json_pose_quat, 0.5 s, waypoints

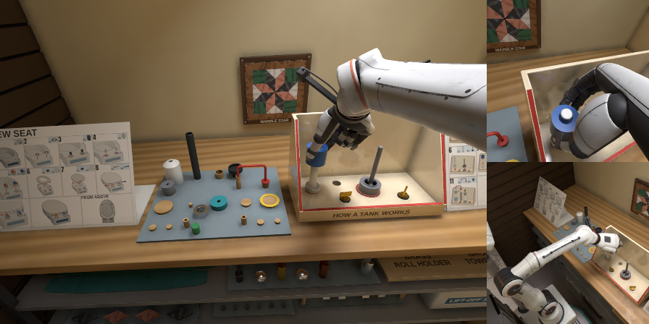R 570 15 184, 27 30 -91, 74 -67 -1, 47, tips 21 31 176, 34 98 178, 9 100 178, -14 61 79, -31 60 72. Base. Camera -14 215 531, 84 1 -54, -2 -100 -5
{"arm": {"position": [0.570, 0.015, 0.184], "rotation": [0.088, -0.896, -0.394, -0.187], "gripper": 0.047, "thumb": [0.021, 0.031, 0.176], "index": [0.034, 0.098, 0.178], "middle": [0.009, 0.100, 0.178], "ring": [-0.014, 0.061, 0.079], "little": [-0.031, 0.060, 0.072]}, "base": [0.000, 0.000, 0.000]}

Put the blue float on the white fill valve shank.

{"arm": {"position": [0.569, 0.015, 0.110], "rotation": [0.082, -0.897, -0.394, -0.183], "gripper": 0.032, "thumb": [0.022, 0.046, 0.174], "index": [0.033, 0.089, 0.176], "middle": [0.009, 0.093, 0.176], "ring": [-0.014, 0.062, 0.079], "little": [-0.030, 0.059, 0.073]}, "base": [0.000, 0.000, 0.001]}
